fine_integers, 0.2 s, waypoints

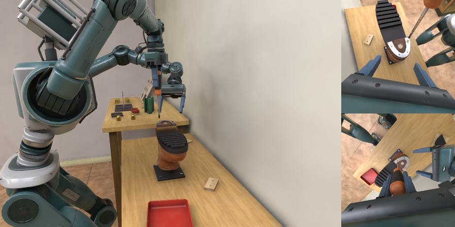R 399 -87 384, 1 1 -100, 67 74 2, 27. L 472 -32 256, -37 -44 -82, -76 65 0, 90. Base. Camera 100 -932 469, 37 90 -23, 92 -39 -3
39856,-8725,38387,11269,29223,227,2723,47178,-3186,25552,10689,-23285,3427,8971,0,0,0

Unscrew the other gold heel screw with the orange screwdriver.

39552,-8655,37987,16439,26731,221,0,47190,-3172,25500,10690,-23287,3429,8971,-1,-15,-1
